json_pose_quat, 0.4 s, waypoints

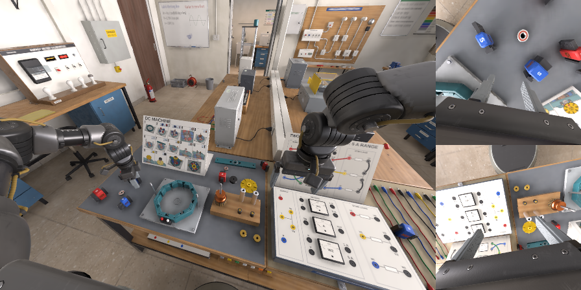R 429 -159 310, 0 0 -100, 0 100 0, 110. L 489 503 80, 0 0 -100, 84 55 0, 56. Base. Camera 133 16 691, 75 15 -65, 19 -98 0
{"right": {"position": [0.429, -0.159, 0.310], "rotation": [0.000, 0.000, 1.000, 0.000], "gripper": 0.110}, "left": {"position": [0.489, 0.503, 0.080], "rotation": [0.002, 0.477, 0.879, 0.000], "gripper": 0.056}, "base": [0.000, 0.000, 0.000]}

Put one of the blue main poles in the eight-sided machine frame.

{"left": {"position": [0.523, 0.555, 0.091], "rotation": [-0.002, 0.637, 0.771, 0.001]}}
